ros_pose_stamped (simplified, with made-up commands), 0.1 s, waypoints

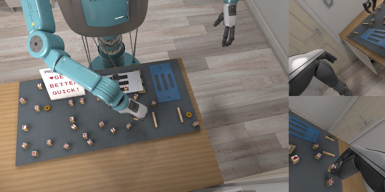R 594 38 86, 0 -3 -100, 49 87 -3, 2, tips 15 34 124, 16 59 125, 6 44 66. L 311 482 171, 0 0 -100, -100 0 0, 96, tips 15 12 123, 21 -106 124, 4 -106 125. Base. Camera 868 -30 876, -41 14 -90, 22 97 5
right_pose: {position: {x: 0.5938, y: 0.0383, z: 0.0855}, orientation: {x: 0.254, y: 0.967, z: -0.014, w: 0.003}}
right_gripper: {position: 0.0025}
right_thumb: {thumb_x: 0.0149, thumb_y: 0.0340, thumb_z: 0.1240}
right_index: {index_x: 0.0159, index_y: 0.0589, index_z: 0.1252}
right_middle: {middle_x: 0.0064, middle_y: 0.0442, middle_z: 0.0657}
left_pose: {position: {x: 0.3108, y: 0.4818, z: 0.1706}, orientation: {x: 0.707, y: -0.707, z: 0.000, w: 0.001}}
left_gripper: {position: 0.0960}
left_thumb: {thumb_x: 0.0151, thumb_y: 0.0119, thumb_z: 0.1231}
left_index: {index_x: 0.0212, index_y: -0.1056, index_z: 0.1243}
left_middle: {middle_x: 0.0041, middle_y: -0.1062, middle_z: 0.1253}
base: {forward: 0.0000, left: 0.0000, turn_left: 0.000}

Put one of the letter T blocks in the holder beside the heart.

right_pose: {position: {x: 0.5407, y: 0.0297, z: 0.0855}, orientation: {x: -0.062, y: 0.998, z: -0.032, w: 0.001}}
right_gripper: {position: 0.0007}
right_thumb: {thumb_x: 0.0164, thumb_y: 0.0465, thumb_z: 0.1203}
right_index: {index_x: 0.0175, index_y: 0.0485, index_z: 0.1216}
right_middle: {middle_x: 0.0064, middle_y: 0.0442, middle_z: 0.0629}
left_pose: {position: {x: 0.3101, y: 0.4827, z: 0.1707}, orientation: {x: 0.707, y: -0.707, z: 0.000, w: 0.001}}
base: {forward: -0.0001, left: 0.0000, turn_left: 0.000}
